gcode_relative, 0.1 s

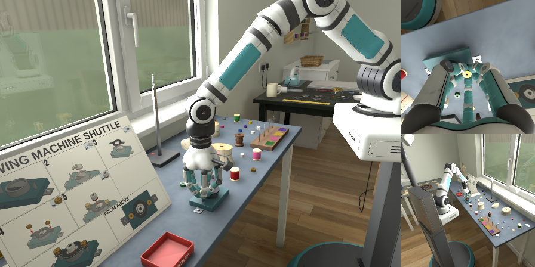R 586 257 52, 1 1 -100, 100 4 1, 11, tips 0 -16 146, 13 -4 147, 8 8 148, -8 11 145, -15 -5 145. Base. Camera 432 965 506, 20 -92 -35, -98 -20 -3

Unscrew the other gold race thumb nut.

G91 G1 X-0.5 Y-0.1 Z0.1 A-0.1 B-0.1 C11.5 S0.5
M100 (middle) 1.1 -0.7 -0.3
